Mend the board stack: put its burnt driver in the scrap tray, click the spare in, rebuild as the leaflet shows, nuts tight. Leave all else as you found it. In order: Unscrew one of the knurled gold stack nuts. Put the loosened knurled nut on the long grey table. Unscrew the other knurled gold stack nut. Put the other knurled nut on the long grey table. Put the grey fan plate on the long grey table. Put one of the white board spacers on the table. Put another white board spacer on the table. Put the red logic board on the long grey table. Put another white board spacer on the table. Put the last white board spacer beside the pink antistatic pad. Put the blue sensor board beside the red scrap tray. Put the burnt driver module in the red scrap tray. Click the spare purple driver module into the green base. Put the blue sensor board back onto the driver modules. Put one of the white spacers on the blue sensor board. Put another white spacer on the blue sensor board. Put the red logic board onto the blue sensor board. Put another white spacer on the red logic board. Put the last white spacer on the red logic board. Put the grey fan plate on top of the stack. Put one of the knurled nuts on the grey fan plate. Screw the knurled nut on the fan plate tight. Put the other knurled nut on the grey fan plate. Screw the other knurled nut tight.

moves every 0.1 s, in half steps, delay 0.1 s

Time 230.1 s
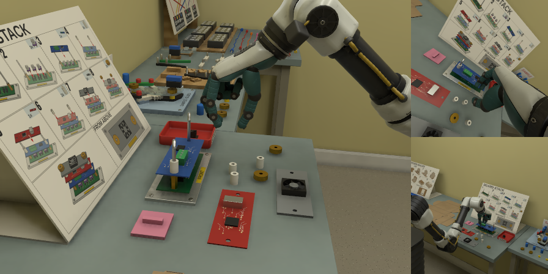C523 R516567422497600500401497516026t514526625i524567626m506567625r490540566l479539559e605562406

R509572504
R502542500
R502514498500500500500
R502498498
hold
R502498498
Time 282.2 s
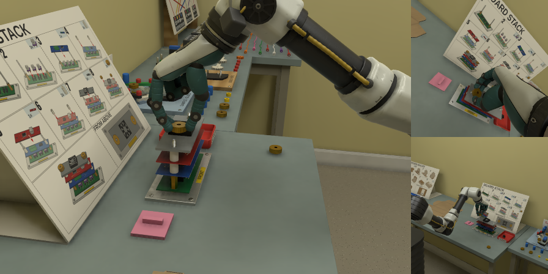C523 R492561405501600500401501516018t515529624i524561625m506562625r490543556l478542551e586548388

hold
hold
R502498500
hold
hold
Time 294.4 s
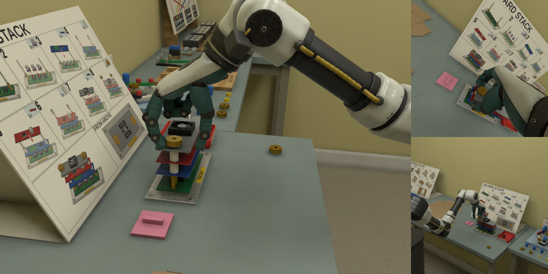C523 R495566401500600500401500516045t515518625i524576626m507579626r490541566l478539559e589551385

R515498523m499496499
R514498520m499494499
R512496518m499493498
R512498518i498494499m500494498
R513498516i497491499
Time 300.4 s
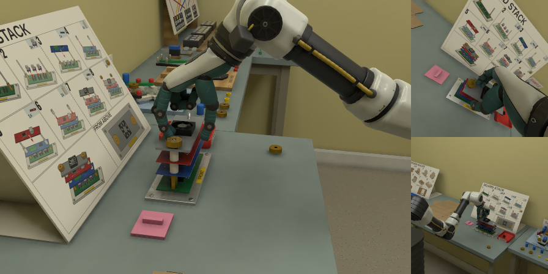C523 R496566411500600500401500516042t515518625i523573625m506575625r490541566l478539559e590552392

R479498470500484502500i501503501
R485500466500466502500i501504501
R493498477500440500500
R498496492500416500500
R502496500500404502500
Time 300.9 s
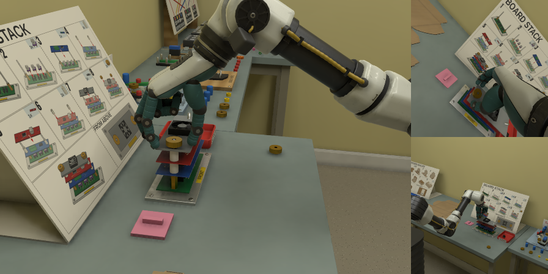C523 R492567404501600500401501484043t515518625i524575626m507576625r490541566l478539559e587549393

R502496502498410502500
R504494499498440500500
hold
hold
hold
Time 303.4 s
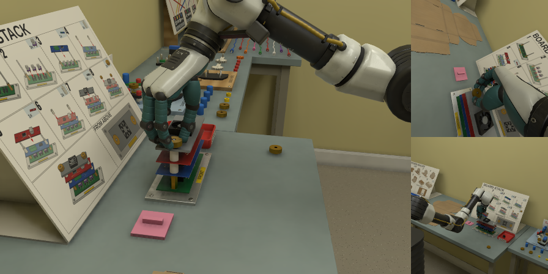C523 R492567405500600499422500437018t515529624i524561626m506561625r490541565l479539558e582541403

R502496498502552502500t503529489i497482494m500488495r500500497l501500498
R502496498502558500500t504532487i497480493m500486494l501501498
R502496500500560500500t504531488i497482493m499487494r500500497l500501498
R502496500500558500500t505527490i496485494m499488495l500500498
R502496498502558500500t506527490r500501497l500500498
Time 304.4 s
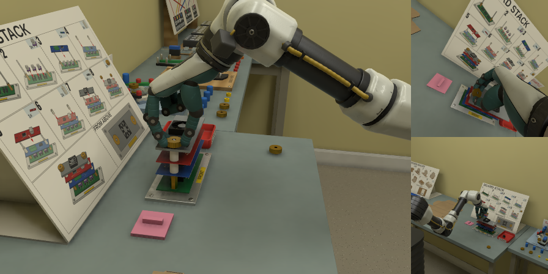C523 R492567405500600499403500526017t514529624i524560626m507561625r490542557l478541552e588549386

R502496498502558500500
R502496498500558500500
R502496498500560500500
R502496500500560500500t509531487i496483493m499486493r499501499
R502496498502558500500t509530488i496484493
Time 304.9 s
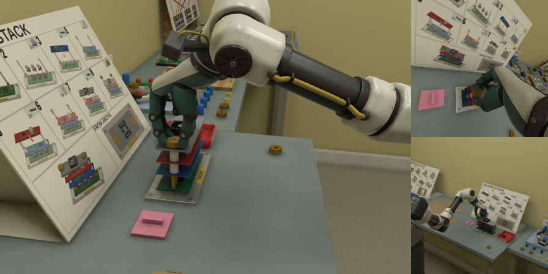C523 R492567405500600499429500571017t512529624i525559626m507562625r490542556l478541551e585545379

R502496498500558500500t510531487i495483493
R502496498500560500500t511534485i495482492m498484492
R502496498500560500500t511538483i495480492m498482491
R502496498500546500500i495480491
R502496498500524500500t512537483
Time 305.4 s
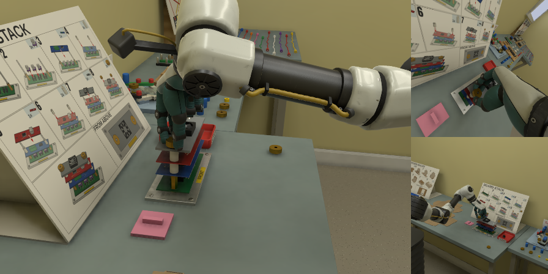C523 R492567405500600500474500597015t512530624i527558625m505561625r490543556l478542551e578534376

Ri492480491m501485492
hold
hold
R502496498500496500500t507520494i498488496m500491497
R500496498498492500500t499501500i501499500m499500500
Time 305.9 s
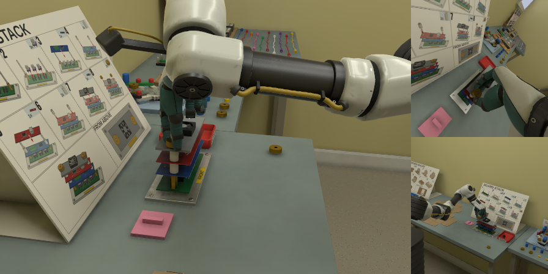C523 R492567405500600500484500599016t512529624i523561626m506560624r490543556l478542551e576531376

R499496496498490500500t499498499i502500499m498503500
R499496496500490500500t499497499i501503499m499505500
R501496496500490500500t501492499i500512499m500511500r500499502l500499501
R502496498500490500500t503489500i500515499m501515500r500498506l501497503
R504496499500490500500t503493500i499510499m501510500r500499504l501498505
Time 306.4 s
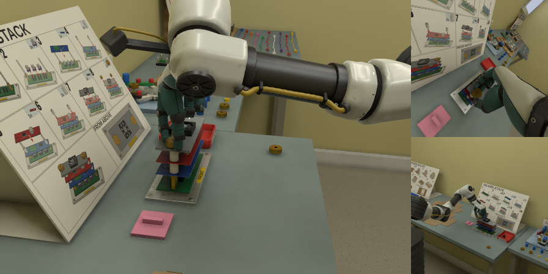C523 R492567405500600500477500597025t511525624i525565626m504566625r490543556l478541551e577533376

R504496499500492500500t503498501i499503500m501503501r501497504
R504492497500494500500i499499500r500499505
R502484498m501498500l500501503
R502474498t500501500i500499500
R504466501500498500500t500501500r500500502l500500502
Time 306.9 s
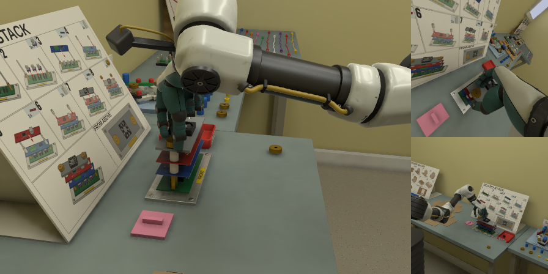C523 R492566405500600500471500596041t515519625i524574625m506574626r490540564l479539556e578535376

R524466519500486500500r500500501l500500501
R547474539500472500500l500500501
R564486552500464500500
R569494555500462500500l501500501
R569504555500462500500
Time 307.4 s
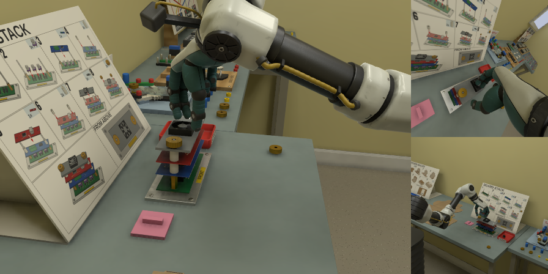C523 R499559412500600500455500590039t515520625i524574625m506574625r490540566l478540559e583544380

R567508556500460500500l501499501
R564516554502460500500
R564522552502462500500
R561528551500462500500
R561532551500462500500
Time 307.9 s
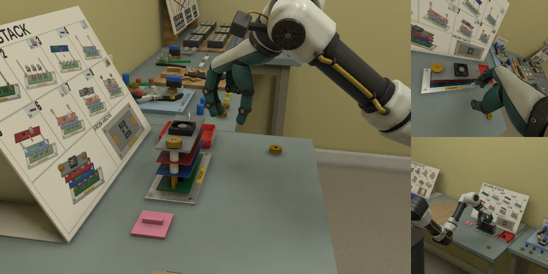C523 R516563426500600500428500569039t515520625i524574625m506574625r490540566l479539560e599559395

R559536551500462500500
R559538549500462500500
R559538549498462500500
R559538547498462500500
R556544546500460500500
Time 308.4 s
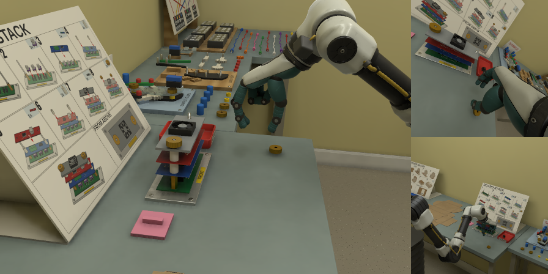C523 R531574439500600500408500540039t515520625i524574625m506574625r490540566l479539560e624564424

R549546541500462500500
R532532526498476500500
hold
R502498498
R500496498500500500500
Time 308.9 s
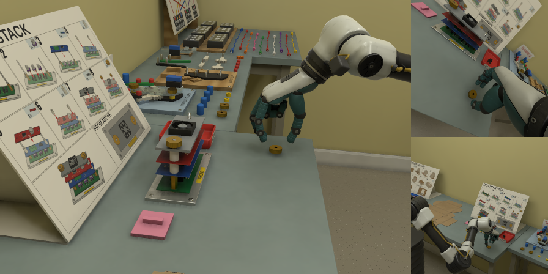C523 R542583448500600500401500516039t515520625i524574625m506574625r490540566l479539560e644551448

hold
hold
R500508500
R500518500
R502522498
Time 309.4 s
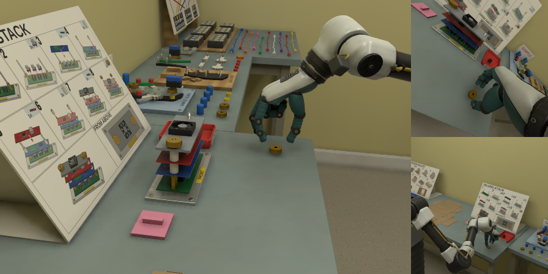C523 R541583448500600500401500516039t515520625i524574625m506574625r490540566l479539560e644551448

R502520498
R502514498
R500508498
hold
hold
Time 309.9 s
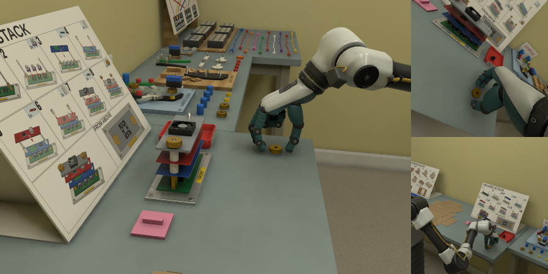C523 R541588448500600500401500516039t515520625i524574625m506574625r490540566l479539560e645554445

hold
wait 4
Rt500505500i500495500m500496500
hold
Rt500505500i500495500m500496500
Rt500505500i500495500m500496500
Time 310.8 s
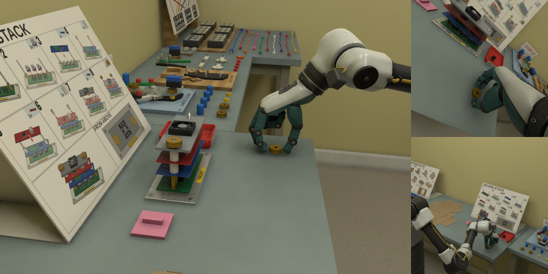C523 R541588448500600500401500516031t515524625i524570625m506570625r490540566l479539560e645554444

Rt500505500i500495500m500496500
Rt500505500i500495500m500496500
Rt500505500i500495500m500496500
Rt500500499i500499500m500496500
Rm500496500
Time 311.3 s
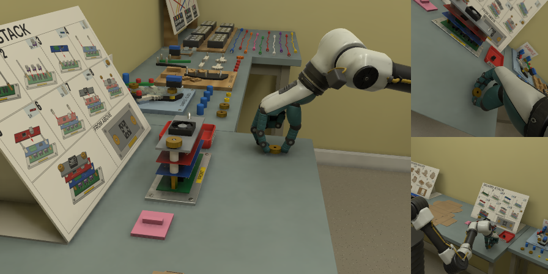C523 R541588448500600500401500516021t515528625i524564626m506565625r490540566l479539560e645554444

Rt500506499i499497499m500499500
Rt501514497i499493498m500497498r500501498l500500498
Rr500500497
Rt501514496i499493498m500495498l501500497
R502492498i499492498r500500497l501501497
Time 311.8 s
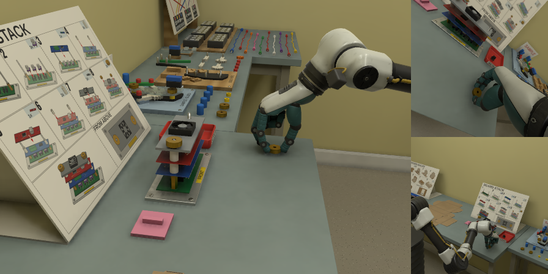C523 R541588448500600500401500516019t515530624i524564625m506564625r490540564l479539558e645554444

R502488498r500500497
R500484498l500500498
R500478498r500500497l500500498
R500470498
R495460495m499494498r500501497l500501498
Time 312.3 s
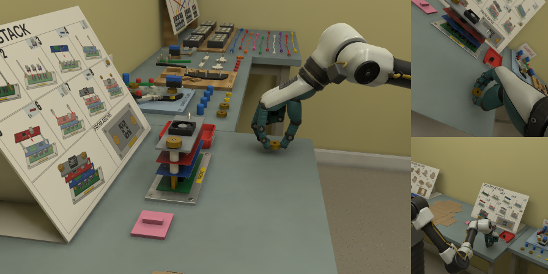C523 R541585448500600500401500516019t515531624i525564626m507564625r490540560l479540554e644553446

R482448491
R463438487r500501498l500501498
R443434483
R429436480
R422438477i498492498r500501499l500501499
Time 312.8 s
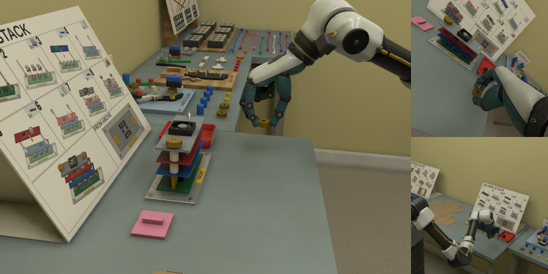C523 R532572446500600500401500516018t515531624i525563626m506564625r490541557l478541552e633554443

R419444476
R419448476t502514496i498491497m500493497
R415458475r499502499
R411470475t502516495i498490497
R415488475t501518495i498490497m500493497
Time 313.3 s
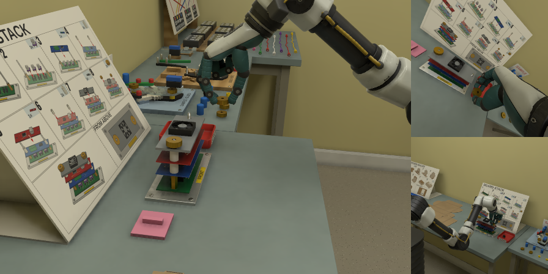C523 R510560440501600499401501516018t515530624i524563625m506563625r490543556l478542551e604553424

R426502478t501518494
R452512485
R478514494
R498512498
hold
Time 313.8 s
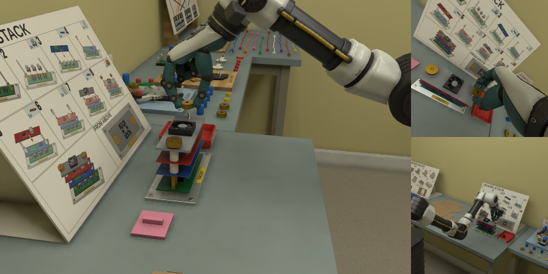C523 R497562436501600500401501516018t515531624i524563626m506564625r490543556l478542551e590546413

hold
hold
R504498497500500502500
R505498497498500502500
R508500498496500503500
R506504499498500502500
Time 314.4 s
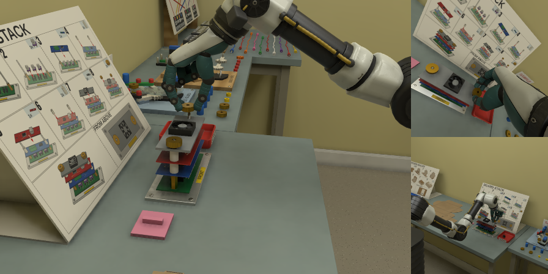C523 R497563436499600499401499516018t515531624i524563626m506564625r490543556l478542551e591547413

R504508497
R502508498
R502506498
hold
R502498498
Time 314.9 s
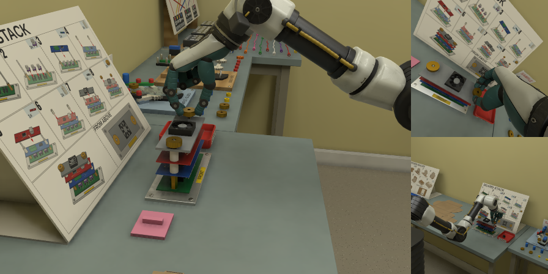C523 R497565436499600499401499516018t515531624i524563626m506564625r490543556l478542551e592549413

Rt500514496i498491497m501494498
Rt500512497i499492497m501495498
Rt500508498i499495498m500497499
Rt500502500i500499500m499499500
Rt500499500i500502501m499502500
Rt500497500i500504500m500504500
Rt500494500i500508500m500507500r500499501l500500501
Rt500487499i500513499m500513500r500498504l501498503
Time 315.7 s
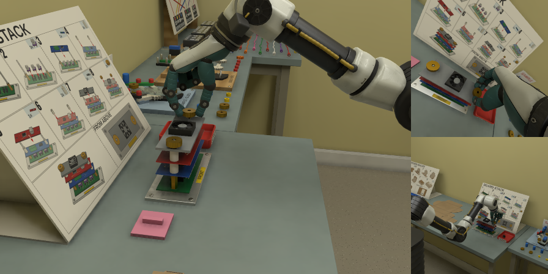C523 R497566436498600499401499516022t515528625i524565626m505566625r490543556l478542551e592549413

Rt500490500i500510500m501509501l501497504
Ri500505500m501505500r500498506l500499504
Rt500499500r500500504l500500502
Rr500500503l500500502
R508496498r500500502
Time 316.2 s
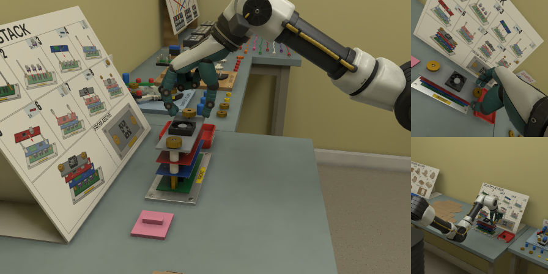C523 R497566436498600499401499516045t514517624i524576625m506576625r490540562l478540556e592549413

R522494496502500498500r500500502l501500502
R532494496504500497500r500500502
R525496503r500500502l501500502
R515498511m500499500
R511498516i499496499
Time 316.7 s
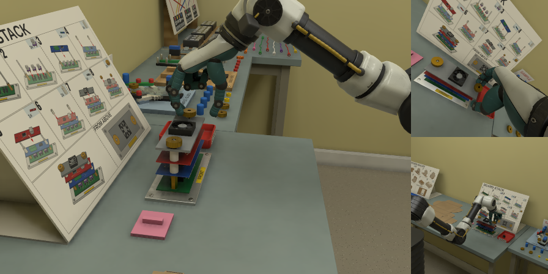C523 R501565436499600500401499516047t515518624i525580626m507580625r490541565l479540558e595551414

R512498518i498494499m500496500l500500501
R514498518i498491499
R519498512i498489499m500499500
R526498507i498487499m500501500
R531498502i499486499
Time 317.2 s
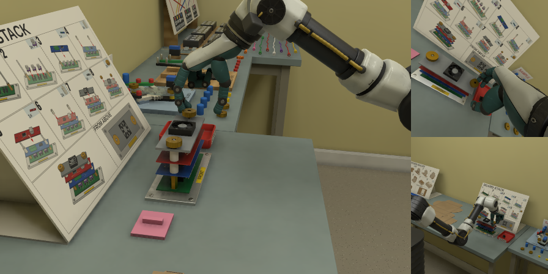C523 R504565440499600500401499516047t514518624i524584625m506575625r490540566l478539559e598551418

R527496494i500486499
R518496486
R504498481i501502500
R495498475i501506501
R488496472i501507501
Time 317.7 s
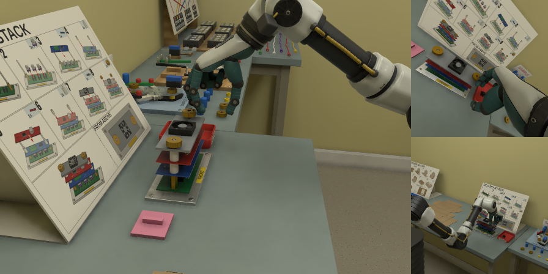C523 R509566439500600500401500516040t514518624i523569624m507576625r490540566l478539559e602554419

R486496472i501508501
R488498474i501510501
R488500472i501512502
R488500472i502514502m502506502
R486500472i502514502m502510503
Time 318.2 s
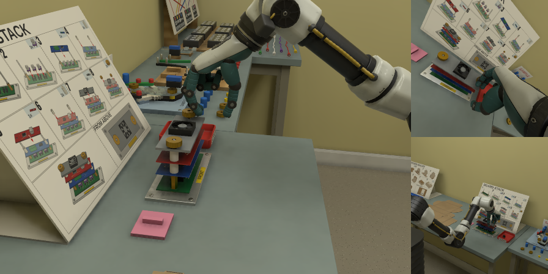C523 R507565434500600501401500517037t515518624i523569624m505569623r490540566l478539559e599554414

R486504480i501505500m502513503
R484504483i499497499m502516504
R478502490i499494499m502519504
R473502497m501519504
R476502503m500514502
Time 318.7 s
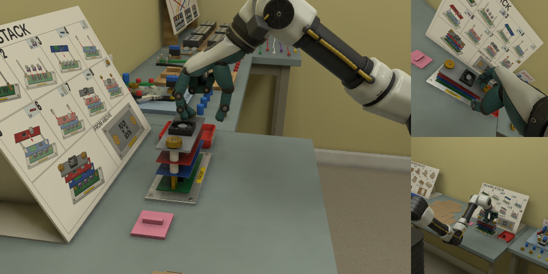C523 R503565429499600500401499516044t515518624i524579625m508574625r490540566l478539559e596553409

R487496505m499498500
R501492514m499492499
R509492523m499490499
R513496524
R515498523
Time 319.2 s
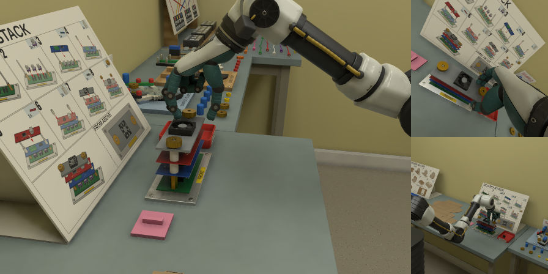C523 R500566433500600500401500516045t514518624i524576625m507579626r490540566l478539559e594551411

R514498520m499496499
R512496520m499494498
R512498518i499497500m499493498
R512498518i499494500
R515498515i498491500
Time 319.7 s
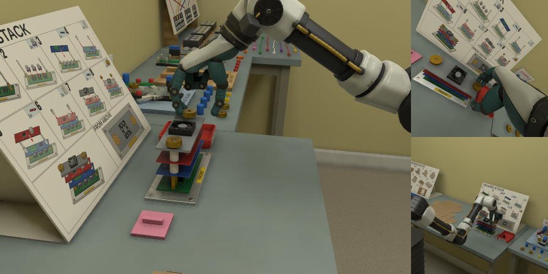C523 R502566438499600500401499515047t514517624i525582626m506576625r490540566l478539559e596551416

R519498512i498489499m500501501
R526498509i498487499m500502501
R531498502i499486499
R529498494i500486499
R518496486
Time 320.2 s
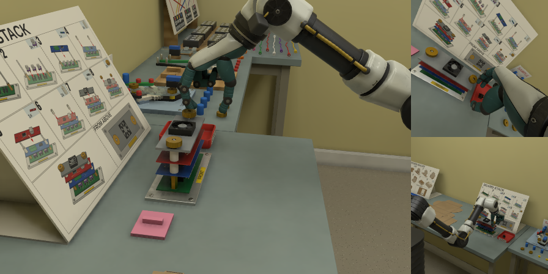C523 R506566441500600500401499516043t514517624i522575625m506575625r490540566l478539559e600552420

R504498481i501501500
R495498475i501506500
R490496471i501507501
R488496472i501508501
R488498474i501511501
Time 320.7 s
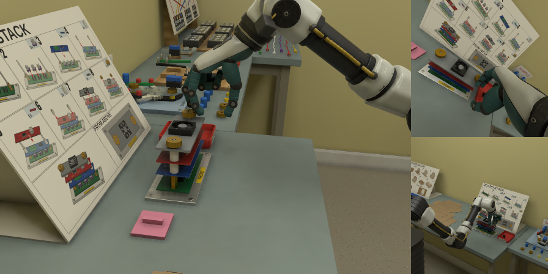C523 R508566437500600500401500516039t515518624i523568624m506576625r490540566l478539559e600554417

R488500474i501512501m501504501
R488500472i501514501
R487500474i501514502m502511503
R486502480i501505501m502513503
R484502483i500497500m503516504
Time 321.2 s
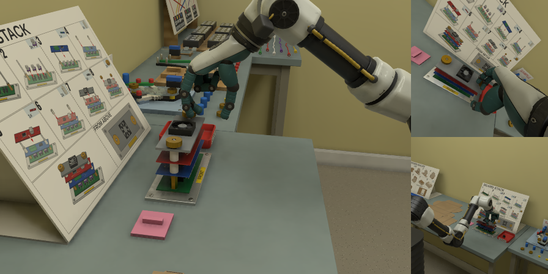C523 R506565432499600501401499516041t515518624i524581625m505566622r490540566l478539559e598554412

R477502488i500494499m503519504
R473502495m502520504
R476502503i500497500m501515503
R487496507m499498500
R501492514m498491499
